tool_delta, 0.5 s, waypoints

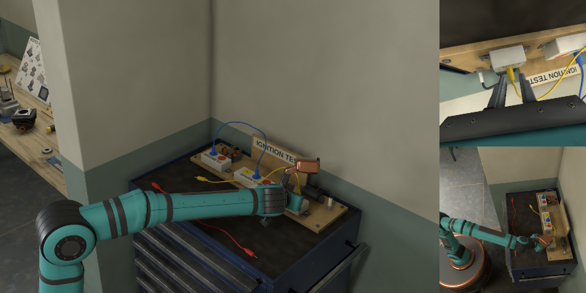R 248 910 1251, 44 48 76, -85 -5 53, 26. Camera 991, 1 50 86, 100 -1 0

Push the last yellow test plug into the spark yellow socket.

R492574482513559545500
